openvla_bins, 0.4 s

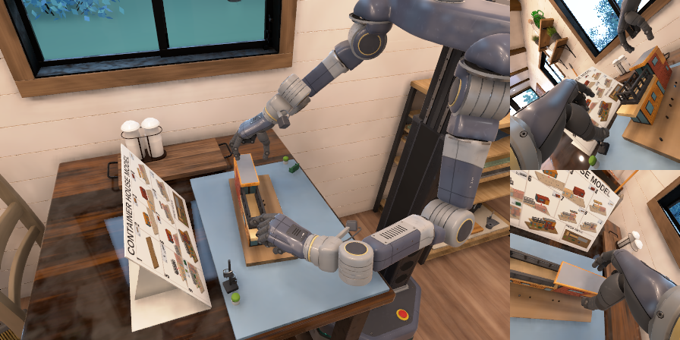R -11 -45 1008, -1 78 63, -100 -3 3, 68, tips 15 5 125, 24 88 126, 6 88 125, -10 40 66, -21 39 60. L 27 164 820, -53 37 76, 63 78 5, 50, tips 15 -3 125, 15 -94 126, 6 -43 74, -10 -40 66, -22 -39 60. Base. Camera 787, 1 -80 -61

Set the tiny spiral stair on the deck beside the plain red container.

128 128 128 128 128 128 179 128 128 128 128 128 128 128 128 128 128 128 128 128 128 128 115 136 108 134 116 80 80 128 120 128 128 140 128 128 128 128 128 128 128 128 128 128 128 128 128
